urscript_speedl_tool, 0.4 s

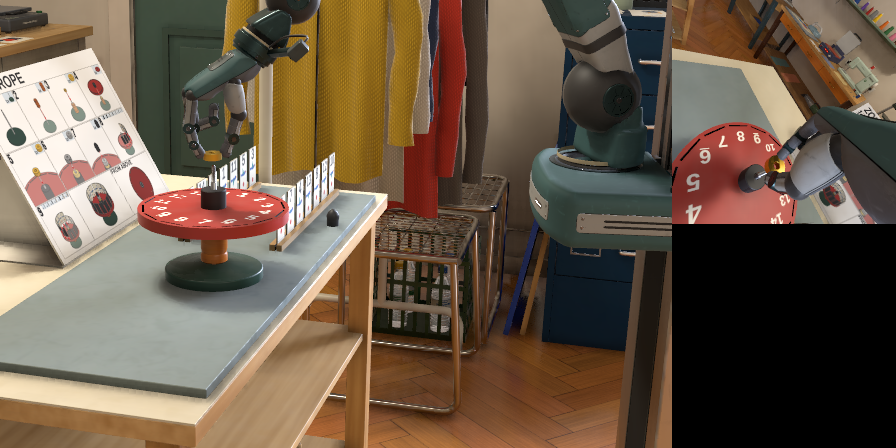R -163 343 1519, 0 100 0, -97 0 -23, 10, tips 15 30 124, 15 65 125, 6 44 64. Camera 541, 1 28 96, 100 -2 0

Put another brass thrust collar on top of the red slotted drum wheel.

speedl(in_tool([0.000, -0.002, 0.015, -0.04, 0.02, 0.04]), a=5)
rq_move(255)
set_thumb([0.000, 0.000, 0.000])
set_index([0.000, 0.000, 0.000])
set_middle([0.000, 0.000, 0.000])
